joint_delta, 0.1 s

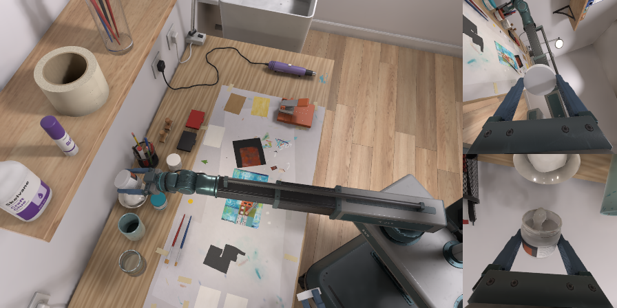R joints 38 168 168 1 -15 0, 810 -768 152, 76 -59 -26, 62 79 1, 66. L joints -9 59 43 90 -96 165, 486 -140 216, -26 -97 0, -25 7 97, 65. Torso joints 487. Camera 741 -158 1252, -25 -41 -88, -87 50 1

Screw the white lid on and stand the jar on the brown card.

R500500500499500500490 L500500500500500500490
